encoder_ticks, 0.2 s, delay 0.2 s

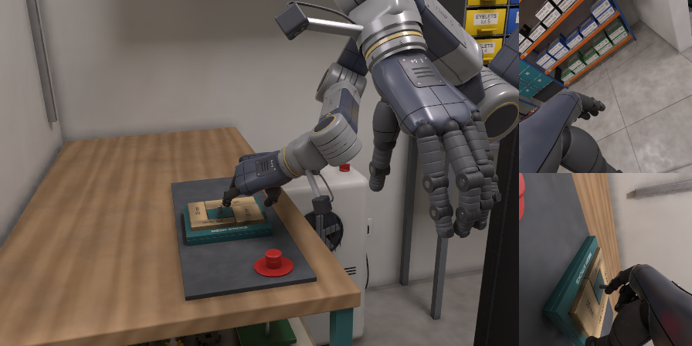R joints 32 27 -88 78 -29 -98 55, 459 -224 59, -11 -68 -72, 96 -27 11, 44, tips 15 6 124, 15 87 125, 7 44 74, -10 40 65, -22 40 57. L joints -34 42 34 88 -63 -106 59, 506 247 237, 0 0 -100, -14 -99 0, 96, tips 15 12 123, 21 -106 124, 4 -106 125, -13 -107 122, -28 -104 102. Torso joints 690. Base. Camera 831 571 421, -42 -84 -33, -89 46 -4
2411,2356,1049,2931,1717,931,2669,44,15,6,124,15,87,125,7,44,74,-10,40,65,-22,40,57,1662,2521,2440,3047,1329,841,2722,96,15,12,123,21,-106,124,4,-106,125,-13,-107,122,-28,-104,102,690,0,0,2048

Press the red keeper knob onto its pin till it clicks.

2476,2362,961,3033,1716,1001,2566,33,15,12,125,15,79,125,7,44,74,-10,40,65,-21,39,60,1662,2521,2440,3046,1329,841,2722,96,15,12,123,21,-106,124,4,-106,125,-13,-107,122,-28,-104,102,690,0,0,2048
